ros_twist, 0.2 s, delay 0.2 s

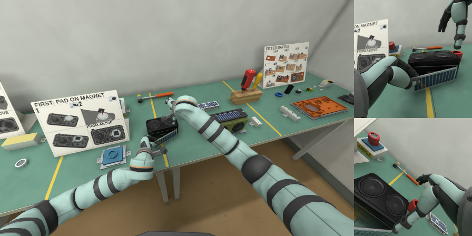R 623 51 130, 24 16 -96, 92 29 28, 81, tips 13 -23 96, 18 102 96, 3 103 97. L 509 116 52, 57 -37 -73, -71 -68 -21, 0, tips 13 -33 104, 17 -45 105, 3 -44 105. Base. Head 2 37. Camera 150 3 565, 71 2 -70, 3 -100 0

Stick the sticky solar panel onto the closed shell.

right_twist: {linear: {x: 0.001, y: -0.001, z: -0.014}, angular: {x: 0.00, y: 0.00, z: 0.00}}
right_gripper: {position: 0.081}
right_thumb: {thumb_x: 0.000, thumb_y: 0.000, thumb_z: 0.000}
right_index: {index_x: 0.000, index_y: 0.000, index_z: 0.000}
right_middle: {middle_x: 0.000, middle_y: 0.000, middle_z: 0.000}
left_twist: {linear: {x: 0.005, y: 0.003, z: 0.002}, angular: {x: 0.00, y: 0.00, z: 0.00}}
left_gripper: {position: 0.000}
left_thumb: {thumb_x: 0.000, thumb_y: 0.000, thumb_z: 0.000}
left_index: {index_x: 0.000, index_y: 0.000, index_z: 0.000}
left_middle: {middle_x: 0.000, middle_y: 0.000, middle_z: 0.000}
cmd_vel: {linear: {x: 0.000, y: 0.000}, angular: {z: 0.00}}
head: {pan: 0.00, tilt: 0.00}
